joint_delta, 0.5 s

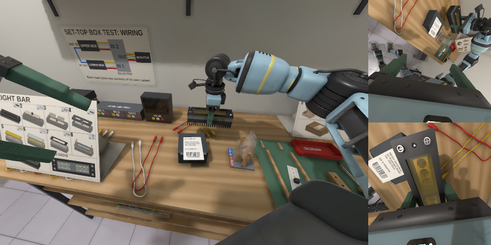R joints 129 47 -95 90 -82 93 -18, 554 -287 146, 0 0 -100, 87 -49 0, 56. L joints 140 53 -79 117 131 -68 -110, 394 96 337, 1 -68 -73, 0 -73 68, 110. Torso joints 401. Base. Head -21 39. Camera 196 -31 467, 72 -28 -63, -36 -93 0

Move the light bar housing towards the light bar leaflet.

R509444515668529482725490 L498501499502499502500500 T502 B500500500
